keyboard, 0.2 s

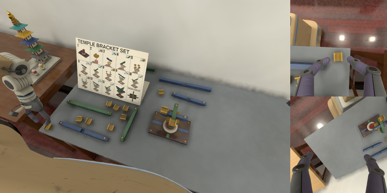R 402 279 124, 0 100 -1, -61 1 79, 126, tips 0 -74 146, 0 74 147. L -509 631 296, -7 96 -29, -97 0 25, 42, tips 0 29 146, 0 -29 147. Base. Head 23 54. Camera 702, 0 82 58, 100 0 0

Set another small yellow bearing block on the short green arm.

L> f9
